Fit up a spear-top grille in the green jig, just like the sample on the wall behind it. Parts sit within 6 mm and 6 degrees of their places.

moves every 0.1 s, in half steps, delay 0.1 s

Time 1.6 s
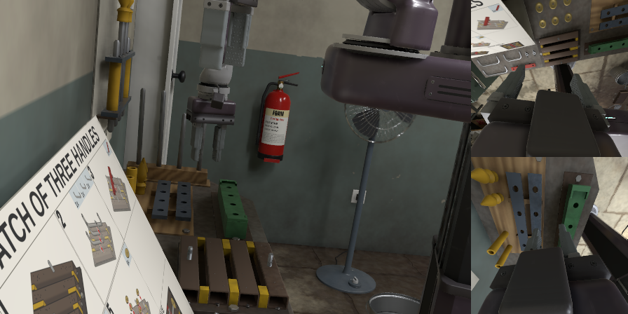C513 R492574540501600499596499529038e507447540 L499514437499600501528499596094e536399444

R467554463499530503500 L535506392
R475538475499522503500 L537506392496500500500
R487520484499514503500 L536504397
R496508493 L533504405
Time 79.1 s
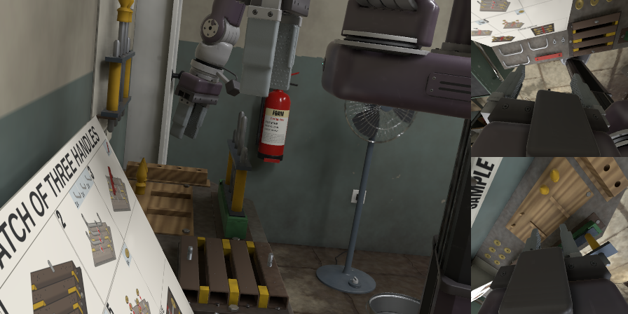C513 R478562540478597501554511583042e514441537 L511516400499600499528501596094e535399427

R464526508514524506500
R473522510519520506500
R474522511522522507500
R470526512526524506500
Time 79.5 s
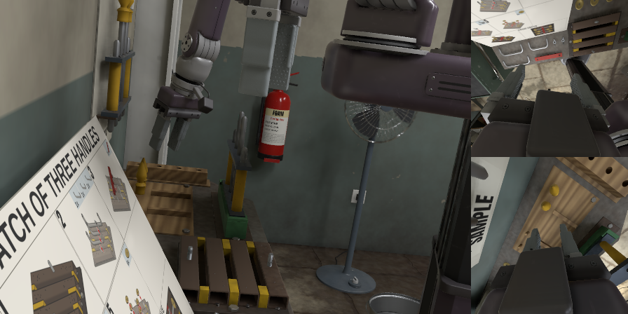C513 R469569541476596513569507572042e503447533 L511516400499600499528501596094e535399427

R467528511527526508500
R472524508519520506500
R480516506510514506500
R490506503
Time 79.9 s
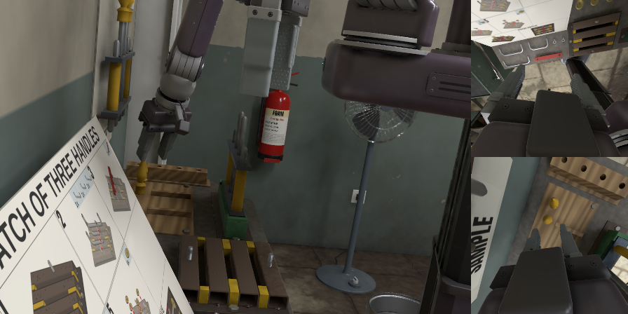C513 R462575543476591533580499560042e501458526 L511516400499600499528501596094e535399427

R496502502
hold
hold
hold
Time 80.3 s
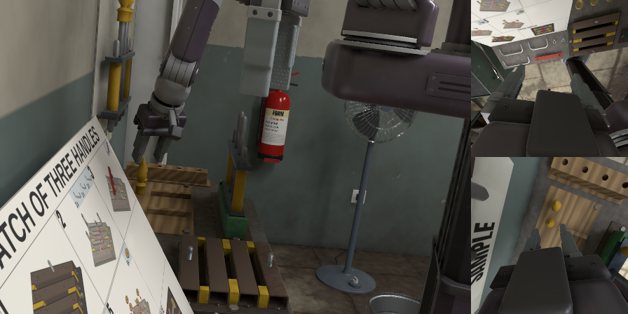C513 R461576544475590535582500558042e500460525 L511516400499600499528501596094e535399427

hold
hold
hold
R499508507499502503500
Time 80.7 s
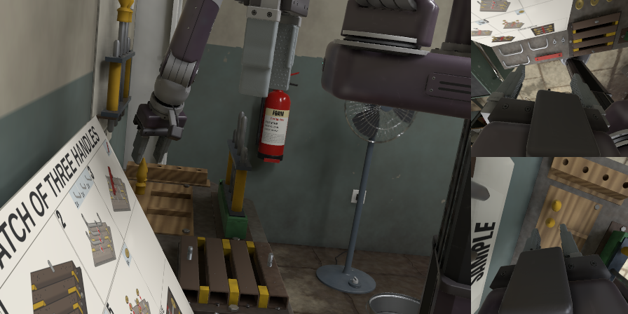C513 R460576544475590535582500558042e500460525 L511516400499600500528501596094e535399427

R496520514
R495534516
R494544514
R493548513
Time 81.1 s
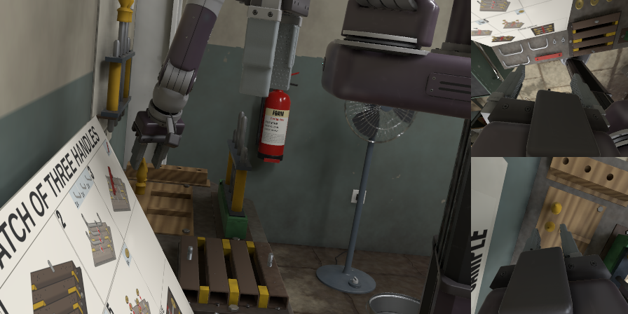C513 R459582546475590535582501557042e499464527 L511516400499600500528501596094e535399427

R493546513
R495538512
R496530509
R498518505
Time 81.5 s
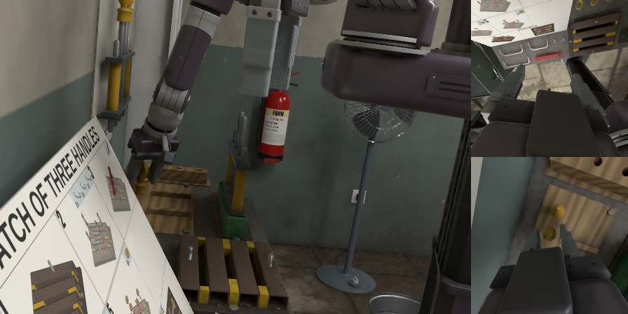C513 R457591548475590536582500557042e499475529 L511516400499600500528501596094e535399427

R499508503500500500460
R501500502500500500460
R503498501501500502469
R503498501
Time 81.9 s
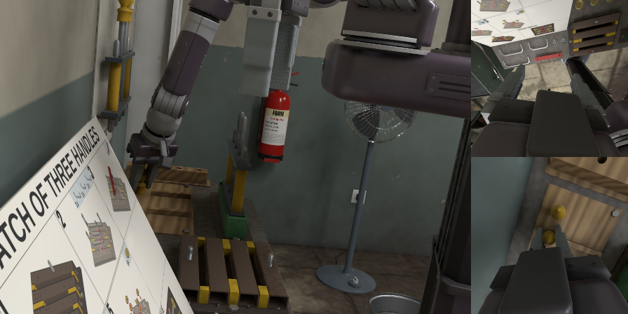C513 R457593549475590536582500557024e499478529 L511516400499600500528501596094e535399427

hold
hold
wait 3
R501492502
R503482501
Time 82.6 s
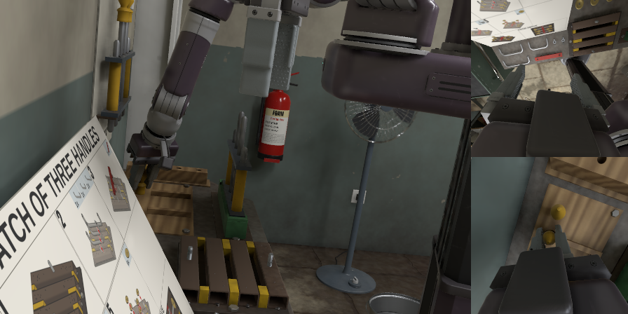C513 R457593549475590536582500557024e499478529 L511516400499600500528501596094e535399427

R503464501
R504446500
R507432496495494498500
R516430487485482497500
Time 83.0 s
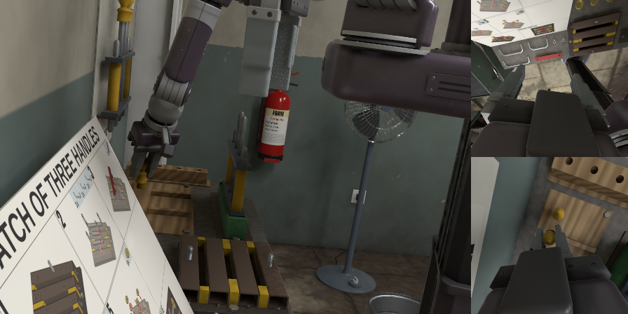C513 R457585549474590535582501557024e499471529 L511516400499600500528501596094e535399427

R522440481480476497500
R525454482480476497500
R522464481481478499500
R522466481479478500500e509456525 Le501500502
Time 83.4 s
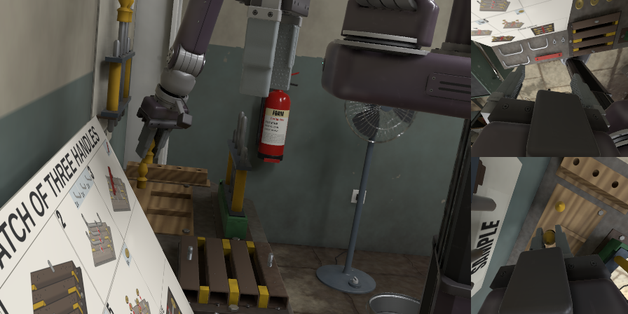C513 R461572544471594517570509571024e501453534 L511516400499600500528501596094e535399427

R529456478484472500500
R539442472488462499500
R547428468496456500500
R555420466504452500500
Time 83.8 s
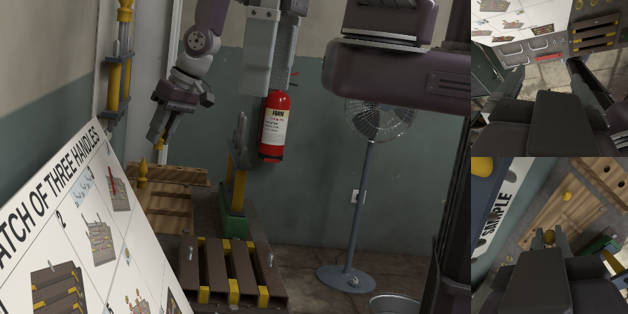C513 R467563539469595503554515583024e504444536 L511516400500600499528501596094e535399427

R556418465511450503500
R561422465514448504500
R570428465516446505500
R576438468515446508500
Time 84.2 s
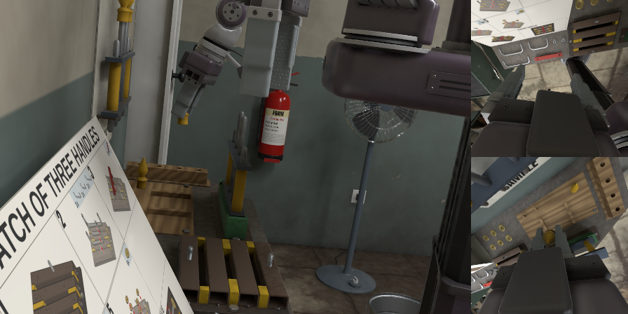C513 R481545531465594498515507599024e517423532 L511516400500600500528501596094e535399427

R585446468514446509500
R589458471509446509500
R588468473503448510500e546472500
R576480477498456508500e540486510 Le499498498
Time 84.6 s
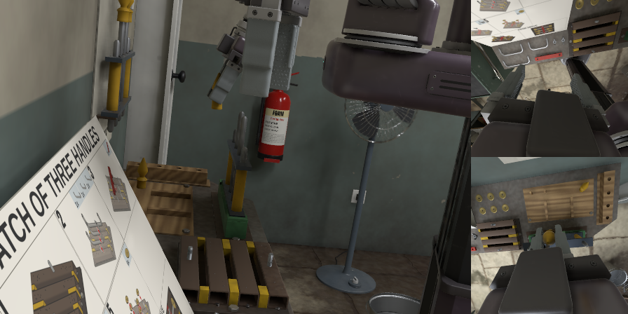C513 R496536525461592493481500598024e525415530 L511516400500600500528501596094e535399427

R561490483497466506500e529496512
R543494491496478505500e519500510 Le498500496
R527498495497486504500e510502506
R512498498e508502502 Le499500498
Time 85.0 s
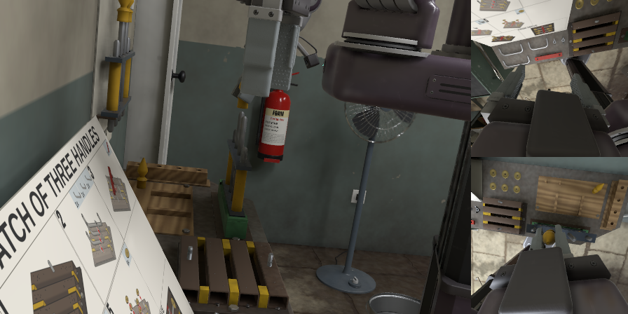C513 R508534522460590482460501592024e532414532 L511516400499600500528501596094e535399427

R507500501e504502500
Re502500499
hold
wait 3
R501504502504500498500
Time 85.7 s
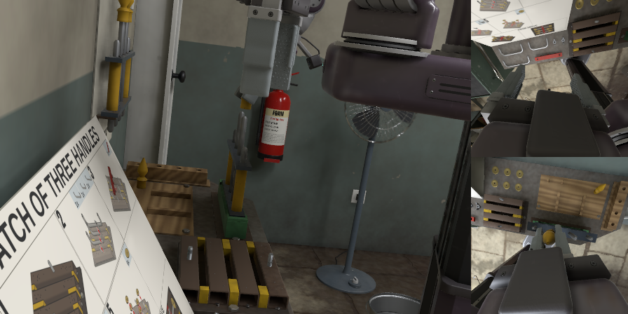C513 R509534522460589481459500591024e532414532 L511516400499600500528501596094e535399427

R501512502504500495500e500508491 Le499500498
R503516501504500495500e499514494 Le498500496
R503518501e494518497 Le498500496
R501518502
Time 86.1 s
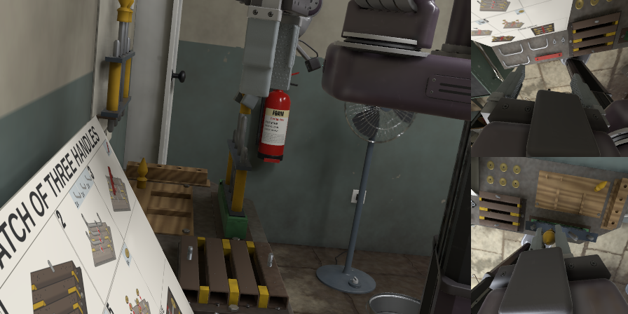C513 R509537521462591484459499591024e532415531 L511516400499600500528501596094e535399427

R501518502
R501518502
R504518503
R503512501
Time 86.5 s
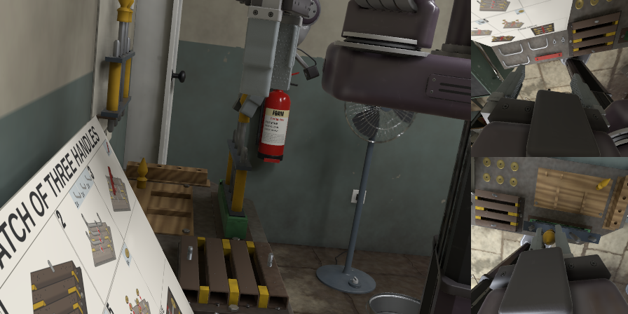C513 R508542521462591484459499591024e529420530 L511516400499600500528501596094e535399427

R503506501
hold
hold
R501502502500500500515
hold
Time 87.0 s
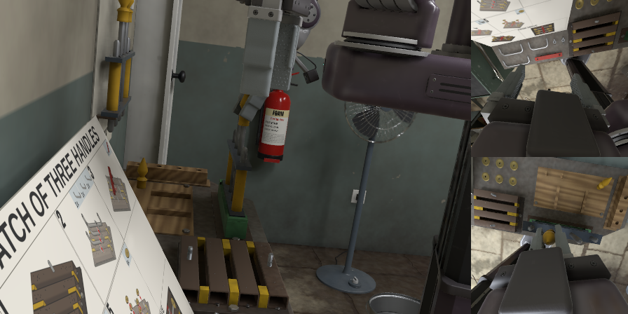C513 R509543521462591484459499591024e527421530 L511516400499600500528501596094e535399426

hold
hold
R502492504
R504480503e522480504
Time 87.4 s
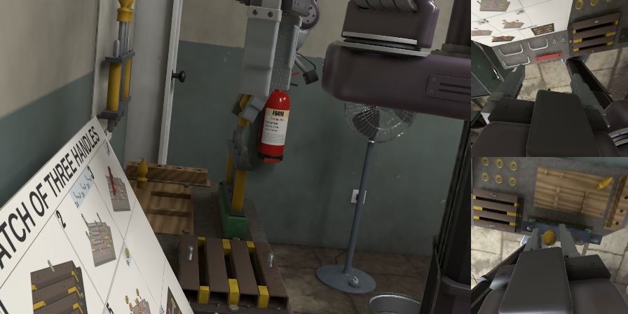C513 R508543521462591484459499591039e527422530 L511516400499600500528501596094e535399427

R503458501e557460508 Le500502500
R503432501e589438509
R501414502e604430512
R497410504e604434512
